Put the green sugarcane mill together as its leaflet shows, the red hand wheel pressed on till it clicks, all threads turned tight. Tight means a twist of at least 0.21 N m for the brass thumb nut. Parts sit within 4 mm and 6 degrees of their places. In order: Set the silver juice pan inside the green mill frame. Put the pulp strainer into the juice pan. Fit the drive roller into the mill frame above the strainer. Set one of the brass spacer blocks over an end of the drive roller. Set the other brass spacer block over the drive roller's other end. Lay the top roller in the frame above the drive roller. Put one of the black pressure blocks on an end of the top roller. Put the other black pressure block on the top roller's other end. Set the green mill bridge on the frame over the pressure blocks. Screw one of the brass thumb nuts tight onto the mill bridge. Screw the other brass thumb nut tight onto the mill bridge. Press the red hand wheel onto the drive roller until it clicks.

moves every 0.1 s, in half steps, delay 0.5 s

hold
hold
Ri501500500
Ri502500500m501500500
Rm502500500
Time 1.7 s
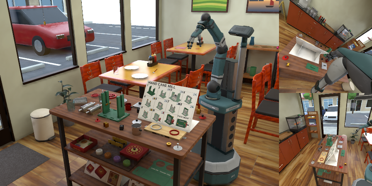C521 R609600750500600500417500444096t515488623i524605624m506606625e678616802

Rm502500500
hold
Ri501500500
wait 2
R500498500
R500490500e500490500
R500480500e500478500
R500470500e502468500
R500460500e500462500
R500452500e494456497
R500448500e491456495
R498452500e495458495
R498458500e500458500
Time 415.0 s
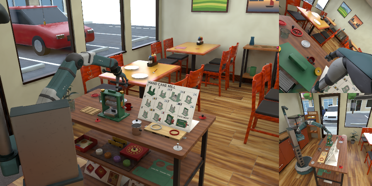C521 R466662693500600500550500587096t515488623i524601626m506605626e412587591

R474472515501502504500
R456452526503504506500t500515501m500489500
R445440531505504509500t500511500i500493499m500488500
R450446530505504509500t500511500i500490500m500488500
R463460523503504506500t500513500i500490500m500488500
R478476513501502504500i500489500m500488500
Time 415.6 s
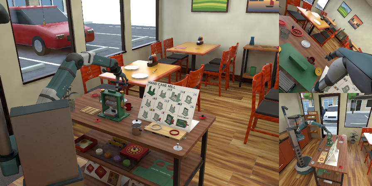C521 R465660694499600501550500586088t515495624i524597627m506600626e411586592

R489490507t500502500i500495500m500495500
Rt500502500i500495500m500495500
Rt500500499i500499500m500499500
Rt500507499i500496499m500496499
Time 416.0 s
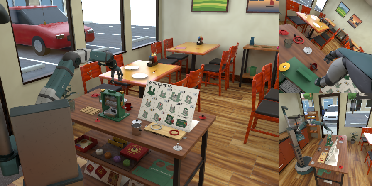C521 R454649700493600504553500585060t515511625i523585626m506586626e408585592

R500498500t500502499m500498499
Rt500499500i500499500m500499500 B500500501
Rt500498500 B500500509
B500500523
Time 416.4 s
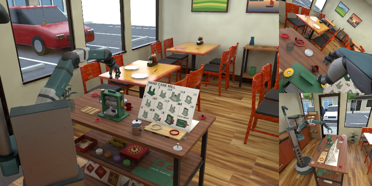C521 R452647701492600504553501585046t515517625i523578626m506577626e407585593

R496500501 B500500539
B500500553
R498500500 B500500564
R498500500 B500500570
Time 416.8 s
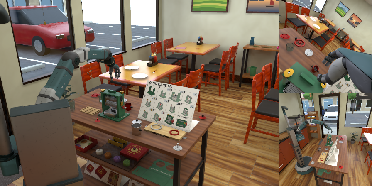C521 R452647701492600504553501585041t515519624i523575625m506575625e407585593

B500500571
B500500569
B500500562
B500500552
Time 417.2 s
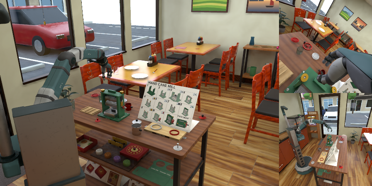C521 R429647708491600503542501591042t515519624i523576626m506576625e396585595

R502500500 B500500538
R502500500 B500500522
R502500500 B502500505
R502500500 B508500494
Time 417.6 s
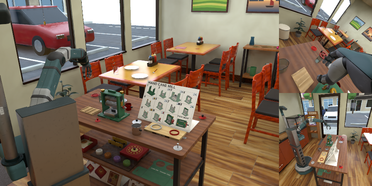C521 R389647713491600501522501598042t515519624i523576626m506575625e381585595

B516500485
B526499478
R500502502 B535499471
B544499467
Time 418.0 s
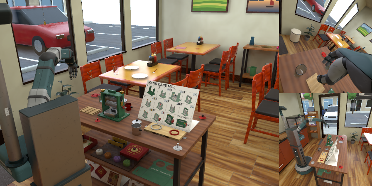C521 R371647712491600501513501599042t515519624i523576626m506575625e375585595

B551498461
B558498454
R502500502 B562497451
B566497448
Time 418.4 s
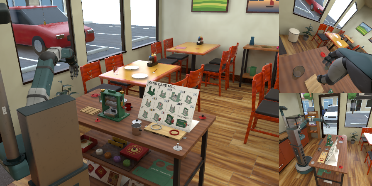C521 R375646718491600501518500598042t515519624i523576626m506575625e372585602

B569497446
B571496446
B572496444
B570496446
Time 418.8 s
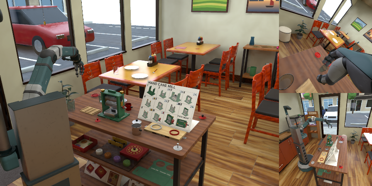C521 R383647734491600502529500596042t515519624i523576626m506575625e366585620

B567497449
B563497451
B559497454
B553498458
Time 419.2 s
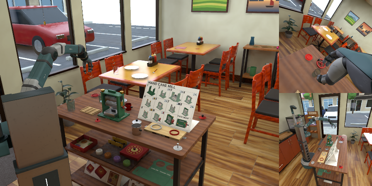C521 R397646753492600504545500589042t515519624i523576626m506575625e362585643

B546498466
R498500498 B538499471
B529499478
B519499485
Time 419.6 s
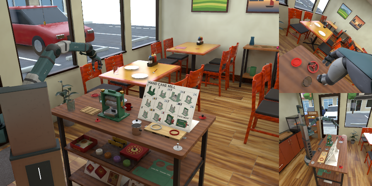C521 R413647768492600505558501582042t515519624i523576626m506575625e361585665

R498498498 B510499492
hold
hold
hold
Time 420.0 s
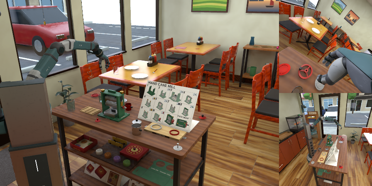C521 R424647778493600505566501575042t515519624i523576626m506575625e362585679

hold
hold
hold
R501518504 B500500500
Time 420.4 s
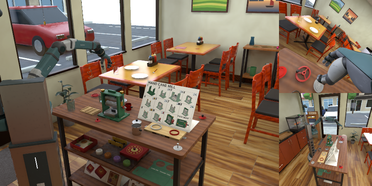C521 R426647780493600506567501574042t515519624i523576626m506575625e362585681

R503540508
R506570515
R509592519
R511606522
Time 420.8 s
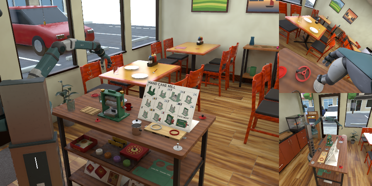C521 R426647779493600506567501574042t515519624i523576626m506575625e362585681

R509606523
R509606523500498498500
R509604521
R509604521
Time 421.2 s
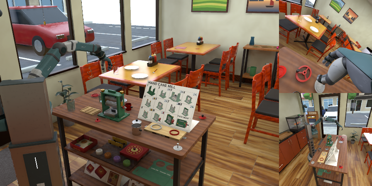C521 R427657782493600506567501574042t515519624i523576626m506575625e365590684

R509598521
R508580517
R507556511
R503530506502500498500
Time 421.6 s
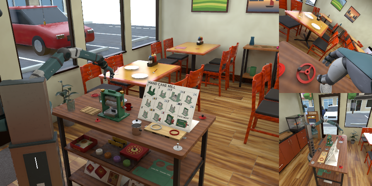C521 R429680787493600505566501575042t515519624i523576626m506575625e369603691

R502514502
hold
hold
hold
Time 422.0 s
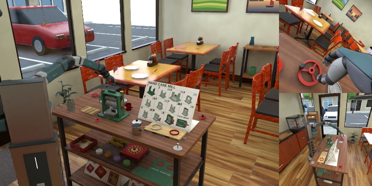C521 R431699791493600505566501575042t515519624i523576626m506575625e372616696

R497512506
R494528513500500502500
R490542517
R489548519502500500500
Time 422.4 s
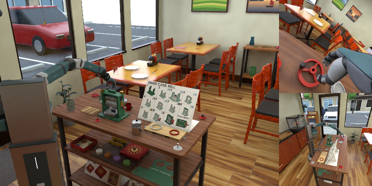C521 R431702791493600506566500575042t515519624i523576626m506575625e372617696

R492548515502500500500
R495544509
R497532504
R498522502
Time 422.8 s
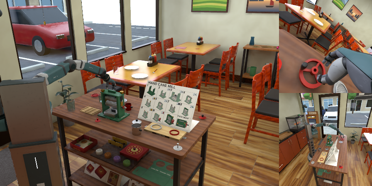C521 R430707793492600506566501575042t515519624i523576626m506575625e372622698

R500512502
hold
hold
Rt500505501i500494500m500495501
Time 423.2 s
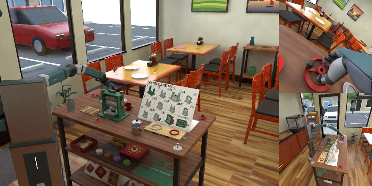C521 R429716796492599506566501575042t515519624i523576626m506575625e372630700

Rt500511501i500488500m500489501
Rt500511501i500488500
Rt500505500i500495500m500494500
Rt501507498i500499499m500498499
Rt502516494i499494497m500496497
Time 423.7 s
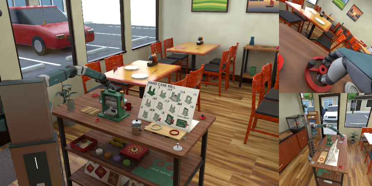C521 R429717796492599507566500575041t515519624i523576626m506574625e372631700

Rt502525491i498489496m499491496
Rt502523492
Rt502524492i498487496m500490497
Rt503523492m500491497
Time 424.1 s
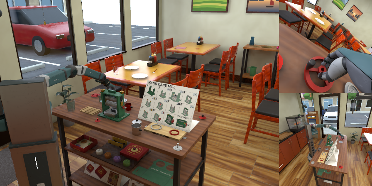C521 R429716796492599508566499575025t515526625i524566626m506566626e372631700

hold
hold
R498490500
R496474499
